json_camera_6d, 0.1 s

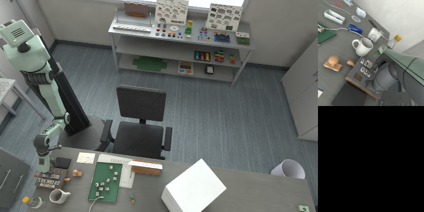R -735 434 1334, -4 48 88, -12 87 -48, 14, tips 19 33 149, 20 80 150, 8 52 90, -13 48 79. Base. Camera 1500, 5 -55 -84
{"arm": {"position": [-0.735, 0.434, 1.334], "rotation": [0.991, 0.131, -0.021, -0.125, 0.870, -0.477], "gripper": 0.014, "thumb": [0.019, 0.033, 0.149], "index": [0.020, 0.080, 0.150], "middle": [0.008, 0.052, 0.090], "ring": [-0.013, 0.048, 0.079]}, "base": [0.000, 0.000, 0.000]}

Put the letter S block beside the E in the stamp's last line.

{"arm": {"position": [-0.683, 0.455, 1.319], "rotation": [0.996, 0.091, -0.002, -0.080, 0.866, -0.493], "gripper": 0.014, "thumb": [0.019, 0.033, 0.149], "index": [0.020, 0.080, 0.150], "middle": [0.008, 0.052, 0.089], "ring": [-0.013, 0.049, 0.080]}, "base": [0.000, 0.000, 0.000]}
